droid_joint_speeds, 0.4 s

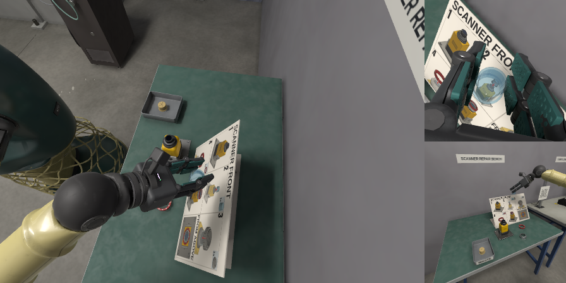R joints 137 73 68 101 101 58 8, 783 -453 342, 74 30 -61, 38 -93 1, 34. Torso joints 430. Camera 792 -607 813, 7 44 -89, 99 -12 2

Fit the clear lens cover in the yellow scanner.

[0.10, -0.03, -0.12, 0.63, -0.72, -0.03, 1.16, 0.77, 0.000]
